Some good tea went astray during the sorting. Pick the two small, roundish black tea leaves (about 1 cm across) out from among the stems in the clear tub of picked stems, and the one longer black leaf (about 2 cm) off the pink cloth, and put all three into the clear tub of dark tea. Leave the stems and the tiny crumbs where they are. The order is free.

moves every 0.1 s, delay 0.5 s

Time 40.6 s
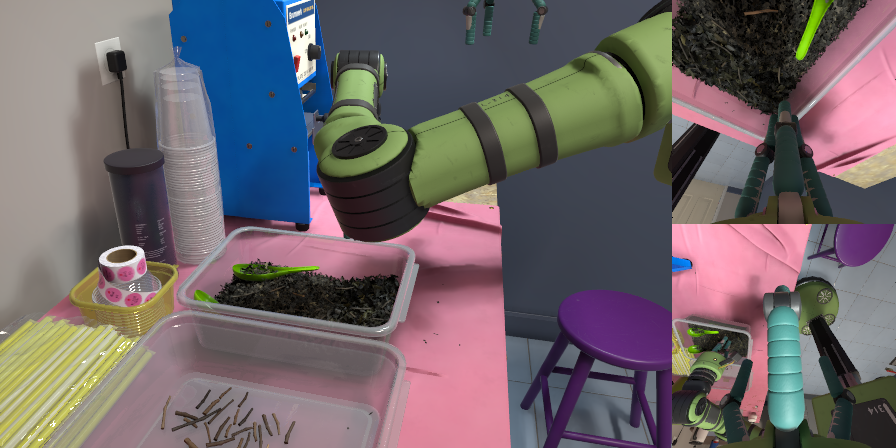C526 R564534489500600500585500552102e632488492 L506594438500600501424500565012e507545369

L500530498
L500519499
hold
hold
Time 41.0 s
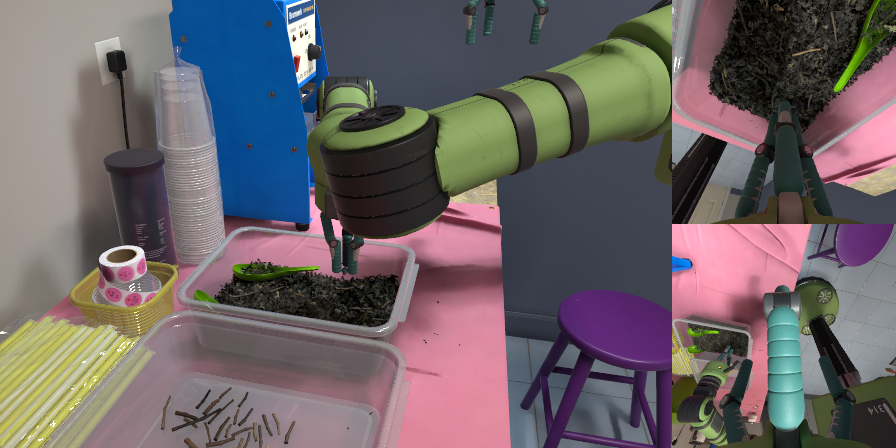C526 R564534488500600500585500552102e632488492 L502601424500600500424500566012e508537354

hold
hold
hold
hold
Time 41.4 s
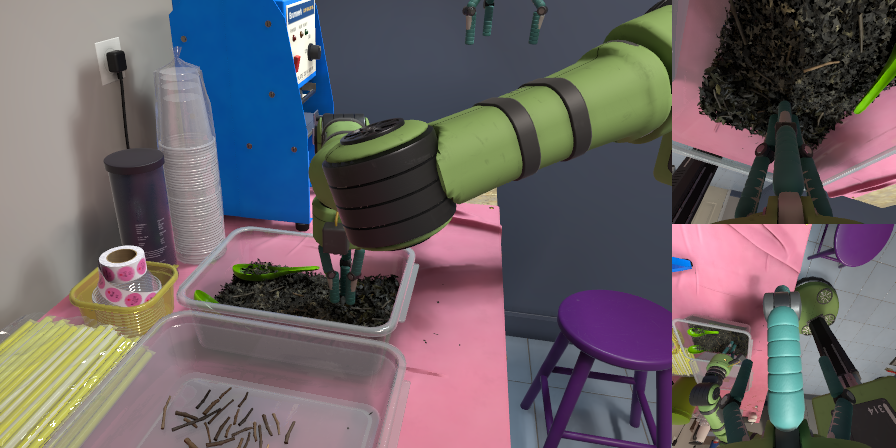C526 R563534489500600500585500552102e632488492 L501611422500600500424500566012e509540354

hold
L500500500500500500522
hold
hold
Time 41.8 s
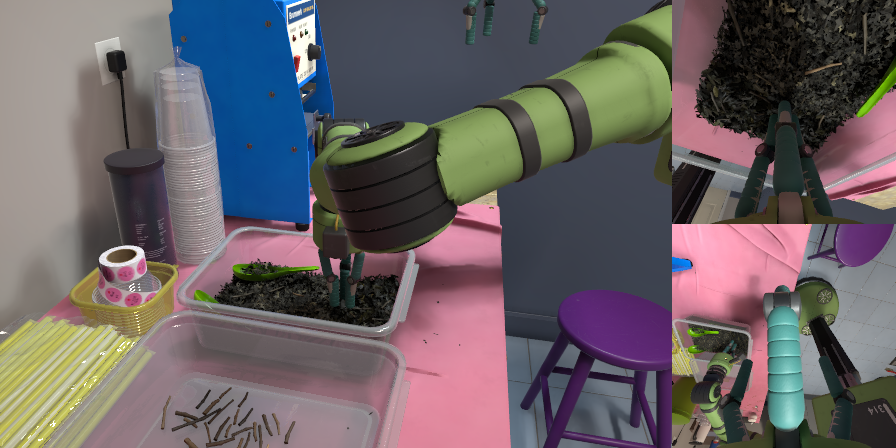C526 R564534489500600500585500552102e632488492 L501612422500600500424500566012e509541354

hold
hold
L500494500
L500486500
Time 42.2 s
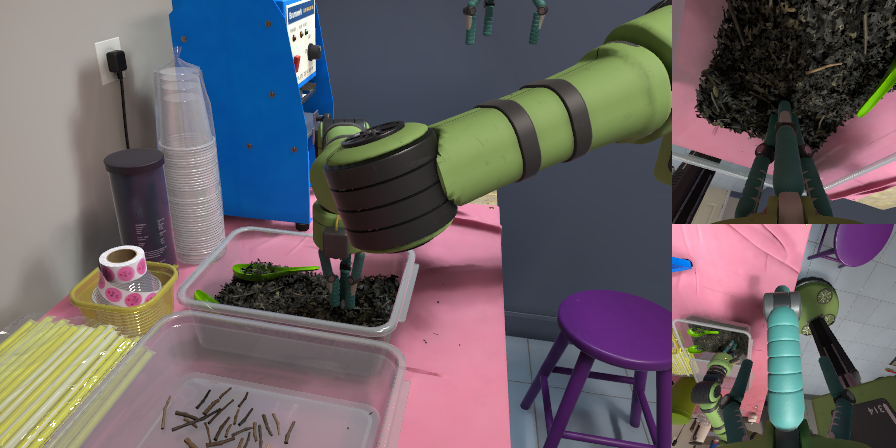C526 R564534489500600500585500552102e632488492 L501612422500600500424500566014e509541354

L500475500
L500465500
L500455500
L500447500
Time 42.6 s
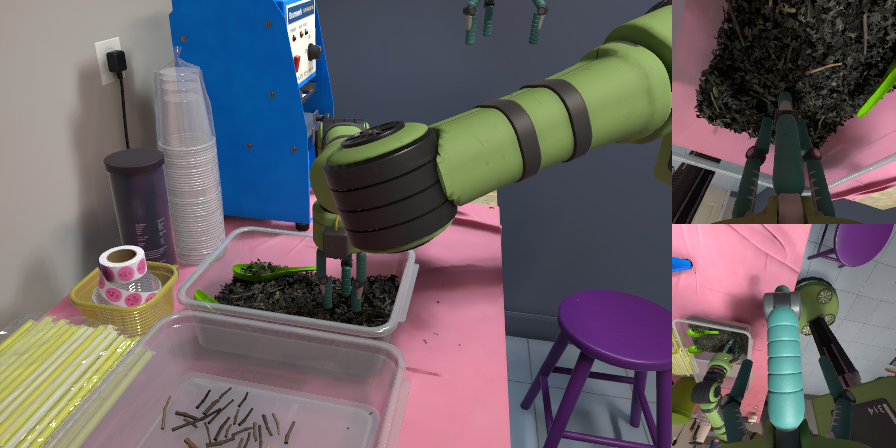C526 R563534489500600500585500552102e632488492 L501612422500600500424500566034e509541354

L500445500
L500447500
L500454500
L500462500
